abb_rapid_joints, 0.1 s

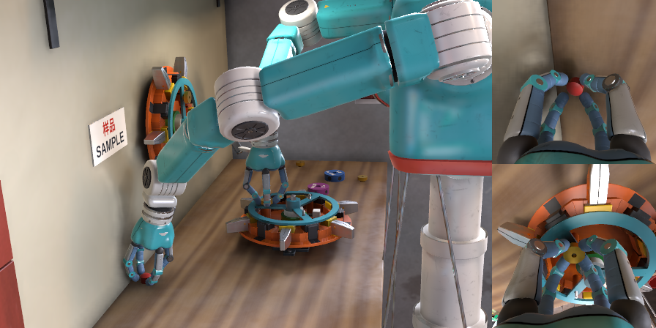R joints 85 30 -104 97 84 -59 -108, 398 -84 98, 0 0 -100, -97 -24 0, 20, tips 0 -17 123, 17 0 122, 0 17 123, -17 0 122. L joints 75 18 -111 46 -87 41 -84, 598 157 17, 27 0 -96, -66 -73 -19, 26, tips 0 19 123, 20 0 124, 0 -20 124, -20 0 124. Torso joints 572. Base. Camera 98 1233 592, 24 -93 -29, -97 -24 -5
T_ROB_R: MoveAbsJ [84.6,29.8,-103.7,97.2,83.8,-58.6,-108.3], vmax, fine, tool0;
T_ROB_R: g_MoveTo 20.3;
T_ROB_R: Set_thumb [0.0,-16.8,122.6];
T_ROB_R: Set_index [17.1,0.0,122.1];
T_ROB_R: Set_middle [0.0,16.9,122.9];
T_ROB_R: Set_ring [-16.9,0.0,122.2];
T_ROB_L: MoveAbsJ [75.3,18.2,-111.3,46.0,-86.6,41.0,-83.6], vmax, fine, tool0;
T_ROB_L: g_MoveTo 25.7;
T_ROB_L: Set_thumb [0.0,19.4,123.4];
T_ROB_L: Set_index [19.6,0.0,123.8];
T_ROB_L: Set_middle [0.0,-19.8,123.6];
T_ROB_L: Set_ring [-19.8,0.0,123.6];
Set_torso [572.0];
Set_base [0.0,0.0,0.0];

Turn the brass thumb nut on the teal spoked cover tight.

T_ROB_R: MoveAbsJ [83.1,30.0,-102.0,97.2,82.5,-60.2,-78.3], vmax, fine, tool0;
T_ROB_R: g_MoveTo 5.4;
T_ROB_R: Set_thumb [0.0,0.1,113.0];
T_ROB_R: Set_index [-4.8,0.0,109.4];
T_ROB_R: Set_middle [0.0,-7.5,107.5];
T_ROB_R: Set_ring [5.6,0.0,108.7];
T_ROB_L: MoveAbsJ [74.8,17.8,-111.1,45.1,-86.5,40.9,-84.1], vmax, fine, tool0;
T_ROB_L: g_MoveTo 5.3;
T_ROB_L: Set_thumb [0.0,14.4,123.4];
T_ROB_L: Set_index [13.0,0.0,123.8];
T_ROB_L: Set_middle [0.0,-13.8,123.5];
T_ROB_L: Set_ring [-13.8,0.0,123.6];
Set_torso [573.6];
Set_base [0.1,0.0,0.0];
